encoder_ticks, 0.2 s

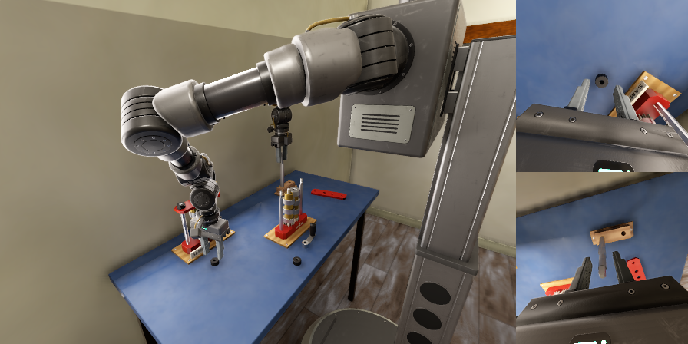R joints 95 20 -125 89 -57 5 -20, 551 -197 186, 0 0 -100, -1 -100 0, 39. L joints 75 43 -123 96 -48 -15 66, 437 349 46, 0 0 -100, 97 26 0, 44. Torso joints 853. Base. Camera -82 706 553, 61 -70 -37, -76 -64 -5
3131,2271,631,3061,1398,2109,1821,39,2906,2540,649,3142,1502,1880,2794,44,853,0,0,2048

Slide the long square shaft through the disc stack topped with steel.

3129,2270,631,3059,1399,2109,1820,39,2906,2540,649,3142,1502,1880,2794,44,853,0,0,2048
